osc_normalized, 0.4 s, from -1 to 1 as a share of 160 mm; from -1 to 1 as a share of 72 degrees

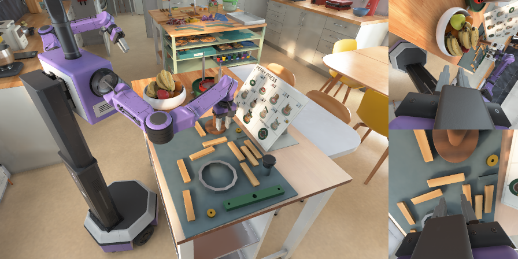R 375 -577 1031, 0 1 -100, 87 -49 0, 34. L 441 204 1199, 0 -71 -71, 1 -71 71, 20. Base. Camera -318 -1001 1674, 58 51 -64, 65 -76 -1

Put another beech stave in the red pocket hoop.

[-0.012, -0.585, -0.007, -0.001, 0.002, -0.007, 0.28, 0.000, 0.000, 0.000, 0.000, 0.000, 0.000, 0.57, 0.000, 0.000, 0.000]
